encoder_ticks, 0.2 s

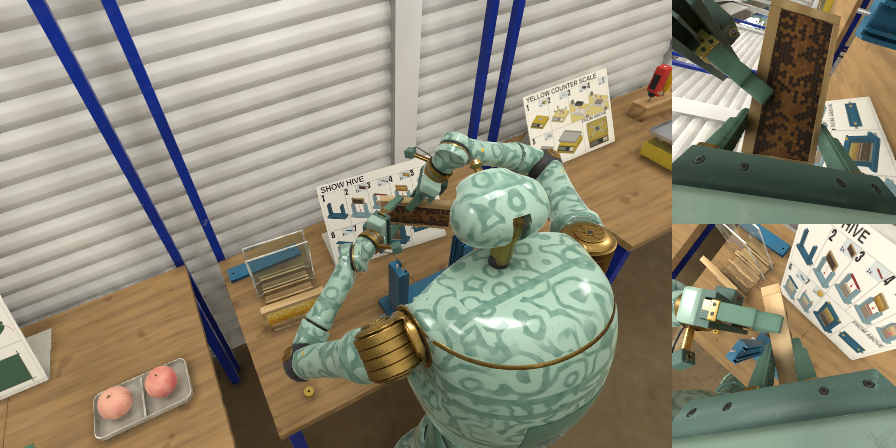R joints 94 35 -63 118 -132 109 -4, 468 -65 344, 30 35 -89, 77 -64 0, 24. L joints 43 30 -47 120 -132 30 -102, 486 -35 308, 43 -90 0, -1 0 -100, 90. Torso joints 294. Base. Camera -266 435 1139, 67 -25 -70, -43 -90 -9
3120,2444,1326,3389,548,3285,1999,24,2538,2389,1515,3415,546,2385,885,90,294,0,0,2048

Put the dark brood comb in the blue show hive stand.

3120,2444,1328,3389,550,3285,1999,14,2540,2389,1515,3414,548,2386,885,110,294,0,0,2048
